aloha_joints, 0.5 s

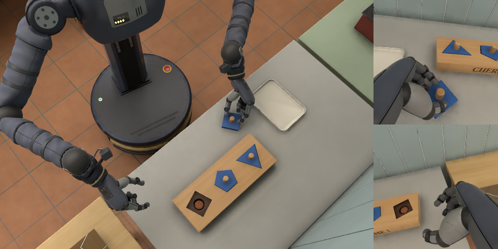R joints 39 49 -35 102 59 -51 62, 622 -201 143, 16 69 -71, 97 -23 0, 32, tips 15 14 124, 15 79 126, 6 44 74, -10 40 66, -22 39 60. L joints 4 47 -25 126 14 -56 95, 501 192 34, 34 -58 -74, -86 -51 0, 20, tips 15 -23 124, 15 -71 125, 7 -44 74, -10 -41 66, -22 -39 60. Torso joints 652. Base. Camera 873 -189 1254, -32 17 -93, 47 89 0
[0.065, 0.816, -0.444, 2.196, 0.240, -0.973, 1.658, 0.20, 0.015, -0.023, 0.124, 0.015, -0.071, 0.125, 0.007, -0.044, 0.074, -0.010, -0.041, 0.066, -0.022, -0.039, 0.060, 0.687, 0.862, -0.602, 1.777, 1.027, -0.895, 1.080, 0.34, 0.015, 0.014, 0.124, 0.015, 0.079, 0.126, 0.006, 0.044, 0.074, -0.010, 0.040, 0.066, -0.022, 0.039, 0.060, 0.652, 0.000, 0.000, 0.000]

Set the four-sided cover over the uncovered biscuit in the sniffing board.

[0.068, 0.800, -0.454, 2.184, 0.225, -0.971, 1.655, 0.21, 0.015, -0.024, 0.124, 0.015, -0.071, 0.125, 0.007, -0.044, 0.074, -0.010, -0.040, 0.066, -0.021, -0.040, 0.059, 0.687, 0.862, -0.602, 1.776, 1.027, -0.895, 1.080, 0.33, 0.015, 0.014, 0.124, 0.015, 0.079, 0.126, 0.006, 0.044, 0.074, -0.010, 0.040, 0.066, -0.021, 0.039, 0.059, 0.652, 0.000, 0.000, 0.000]
